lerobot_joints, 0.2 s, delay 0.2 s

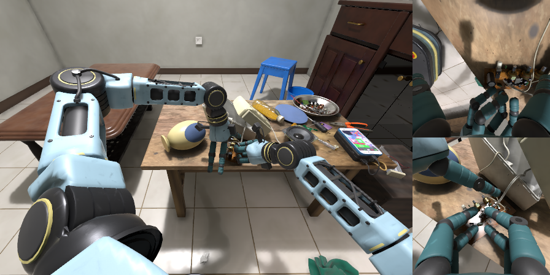R joints 72 -11 -79 58 78 -41 77, 513 280 39, 20 76 -61, 97 -26 0, 10, tips 19 -13 131, 19 13 131, -19 13 131, -19 -13 131. L joints -50 109 44 107 111 -67 -134, 460 305 39, 9 -26 -96, 95 33 0, 112, tips 19 94 113, 19 -94 114, -19 -95 113, -19 94 113. Torso joints 222. Camera 113 62 472, 54 54 -65, 70 -71 0
{"right_j1.pos": 72.1, "right_j2.pos": -10.6, "right_j3.pos": -79.3, "right_j4.pos": 58.2, "right_j5.pos": 78.0, "right_j6.pos": -40.7, "right_j7.pos": 77.0, "right_grip.pos": 9, "right_thumb_x.pos": 18.6, "right_thumb_y.pos": -13.0, "right_thumb_z.pos": 131.1, "right_index_x.pos": 18.6, "right_index_y.pos": 13.4, "right_index_z.pos": 131.2, "right_middle_x.pos": -18.6, "right_middle_y.pos": 13.0, "right_middle_z.pos": 131.1, "right_ring_x.pos": -18.6, "right_ring_y.pos": -13.0, "right_ring_z.pos": 131.1, "left_j1.pos": -49.7, "left_j2.pos": 109.3, "left_j3.pos": 43.6, "left_j4.pos": 107.2, "left_j5.pos": 110.7, "left_j6.pos": -67.4, "left_j7.pos": -133.8, "left_grip.pos": 100, "left_thumb_x.pos": 18.6, "left_thumb_y.pos": 94.3, "left_thumb_z.pos": 113.0, "left_index_x.pos": 18.6, "left_index_y.pos": -93.8, "left_index_z.pos": 113.7, "left_middle_x.pos": -18.6, "left_middle_y.pos": -94.6, "left_middle_z.pos": 112.9, "left_ring_x.pos": -18.6, "left_ring_y.pos": 94.4, "left_ring_z.pos": 113.1, "t1.pos": 222.4}

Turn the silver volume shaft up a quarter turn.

{"right_j1.pos": 70.5, "right_j2.pos": -11.5, "right_j3.pos": -79.8, "right_j4.pos": 56.1, "right_j5.pos": 77.8, "right_j6.pos": -39.3, "right_j7.pos": 75.4, "right_grip.pos": 9, "right_thumb_x.pos": 18.6, "right_thumb_y.pos": -13.2, "right_thumb_z.pos": 131.2, "right_index_x.pos": 18.6, "right_index_y.pos": 13.4, "right_index_z.pos": 131.5, "right_middle_x.pos": -18.6, "right_middle_y.pos": 13.5, "right_middle_z.pos": 131.5, "right_ring_x.pos": -18.6, "right_ring_y.pos": -13.4, "right_ring_z.pos": 131.5, "left_j1.pos": -49.9, "left_j2.pos": 112.3, "left_j3.pos": 40.3, "left_j4.pos": 105.0, "left_j5.pos": 112.5, "left_j6.pos": -63.6, "left_j7.pos": -135.5, "left_grip.pos": 100, "left_thumb_x.pos": 18.6, "left_thumb_y.pos": 94.1, "left_thumb_z.pos": 113.3, "left_index_x.pos": 18.6, "left_index_y.pos": -93.5, "left_index_z.pos": 114.0, "left_middle_x.pos": -18.6, "left_middle_y.pos": -94.7, "left_middle_z.pos": 113.0, "left_ring_x.pos": -18.6, "left_ring_y.pos": 94.6, "left_ring_z.pos": 113.0, "t1.pos": 223.2}
